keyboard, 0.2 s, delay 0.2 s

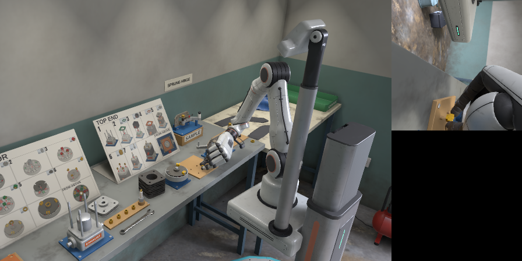R 83 847 1392, -81 57 -13, 13 -4 -99, 2, tips 21 49 176, 22 82 178, 9 62 103, -14 57 92, -30 56 83. Base. Camera 875, 2 43 90, 100 -5 0

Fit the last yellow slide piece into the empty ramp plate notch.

> a19 r26 s15 i1 q2 x2 middle 0 0 -2 ring 0 1 -3 little 0 0 -2
